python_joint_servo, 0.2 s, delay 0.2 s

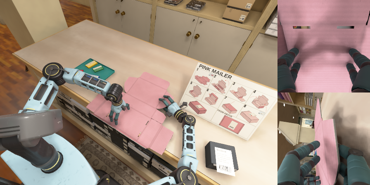R joints 68 40 -74 61 -22 45 -102, 668 -116 948, 41 90 -16, 10 -22 -97, 15, tips 19 -15 131, 19 16 131, -19 16 131, -19 -16 131. L joints 110 27 -107 105 -79 78 76, 444 56 919, 9 0 -100, 100 1 9, 104, tips 19 60 130, 19 -60 131, -19 -62 131, -19 61 131. Torso joints 617. Base. Camera 78 -310 1701, 55 36 -75, 56 -83 2
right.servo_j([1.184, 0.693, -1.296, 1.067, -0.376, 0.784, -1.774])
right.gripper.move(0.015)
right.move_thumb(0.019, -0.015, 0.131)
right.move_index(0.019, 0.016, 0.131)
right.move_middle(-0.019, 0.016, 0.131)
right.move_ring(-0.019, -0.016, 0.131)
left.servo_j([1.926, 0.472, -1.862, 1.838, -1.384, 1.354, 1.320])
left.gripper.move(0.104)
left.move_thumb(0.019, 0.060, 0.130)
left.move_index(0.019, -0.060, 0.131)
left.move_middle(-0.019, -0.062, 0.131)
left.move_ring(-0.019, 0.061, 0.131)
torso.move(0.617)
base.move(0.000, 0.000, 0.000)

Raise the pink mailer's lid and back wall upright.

right.servo_j([1.082, 0.566, -1.100, 0.883, -0.305, 0.997, -2.181])
right.move_thumb(0.019, -0.016, 0.132)
right.move_index(0.019, 0.017, 0.132)
right.move_middle(-0.019, 0.016, 0.132)
left.servo_j([1.881, 0.447, -1.858, 1.751, -1.322, 1.384, 1.250])
left.gripper.move(0.106)
left.move_thumb(0.019, 0.060, 0.131)
left.move_index(0.019, -0.062, 0.130)
left.move_middle(-0.019, -0.063, 0.131)
left.move_ring(-0.019, 0.060, 0.131)
